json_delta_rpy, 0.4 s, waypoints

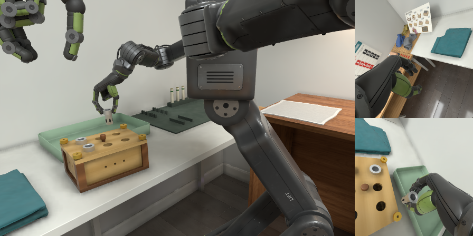R 425 -47 937, 0 -1 -100, 99 10 0, 27, tips 15 26 124, 24 67 125, 6 68 125, -10 42 56, -22 42 51. L 204 480 1177, 1 0 -100, -94 -34 -1, 34, tips 15 -22 125, 24 -71 125, 6 -71 125, -10 -40 66, -21 -39 59. Base. Camera -26 768 1192, 22 -92 -31, -97 -22 -3

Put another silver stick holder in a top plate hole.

{"right": {"position": {"x": -9.2, "y": 84.6, "z": -3.3}, "rotation": {"roll": 0.4, "pitch": -0.1, "yaw": -0.5}, "grip": 0.13, "thumb": {"thumb_x": 0.0, "thumb_y": 13.0, "thumb_z": -3.0}, "index": {"index_x": -1.0, "index_y": -7.4, "index_z": -1.8}, "middle": {"middle_x": 0.3, "middle_y": -7.5, "middle_z": -1.9}, "ring": {"ring_x": 0.0, "ring_y": 1.0, "ring_z": -1.0}, "little": {"little_x": 0.7, "little_y": -0.8, "little_z": 0.6}}, "left": {"position": {"x": 0.0, "y": -0.1, "z": 0.0}, "thumb": {"thumb_x": 0.6, "thumb_y": -0.5, "thumb_z": 0.3}, "index": {"index_x": 0.0, "index_y": -0.2, "index_z": 0.0}, "middle": {"middle_x": -0.1, "middle_y": -0.3, "middle_z": -0.4}, "ring": {"ring_x": -0.1, "ring_y": -0.2, "ring_z": -0.3}, "little": {"little_x": -0.3, "little_y": 0.0, "little_z": -0.4}}, "base": {"forward": -0.1, "left": 0.0, "turn_left": 0.0}}
